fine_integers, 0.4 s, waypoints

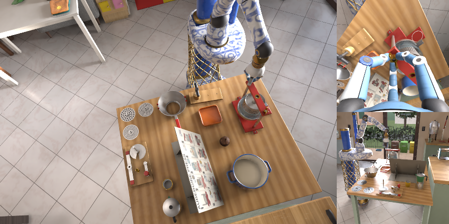R 470 46 260, -1 2 -100, 94 34 -1, 12, tips 0 -12 145, 13 8 146, -13 8 145. Base. Camera 1011 -451 1264, -43 1 -90, 24 97 -11
46957,4562,25968,-17949,-25511,-121,1249,0,-1198,14496,1316,810,14598,-1281,836,14530,0,0,0

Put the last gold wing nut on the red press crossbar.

47624,4714,26128,-17942,-25508,-109,2083,0,-1768,14570,1762,1081,14660,-1723,1081,14581,3,4,1
